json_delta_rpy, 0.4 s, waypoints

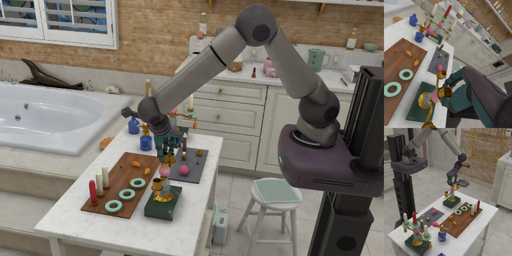R 524 43 1032, 0 0 -100, -25 -97 0, 21, tips 15 25 124, 24 61 126, 6 62 125, -10 43 56, -22 42 50. Base. Camera 310 981 1602, 12 -89 -44, -99 -15 4

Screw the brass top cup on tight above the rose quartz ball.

{"arm": {"position": {"x": 0.4, "y": 1.7, "z": 0.1}, "rotation": {"roll": 0.0, "pitch": 0.2, "yaw": -44.6}, "grip": 0.06, "thumb": {"thumb_x": 2.9, "thumb_y": 12.1, "thumb_z": -2.8}, "index": {"index_x": -2.1, "index_y": -10.3, "index_z": -3.3}, "middle": {"middle_x": 0.0, "middle_y": -2.9, "middle_z": -1.3}, "ring": {"ring_x": -0.1, "ring_y": 0.2, "ring_z": -0.1}, "little": {"little_x": 0.4, "little_y": 0.0, "little_z": -0.1}}, "base": {"forward": 0.1, "left": 0.0, "turn_left": 0.0}}
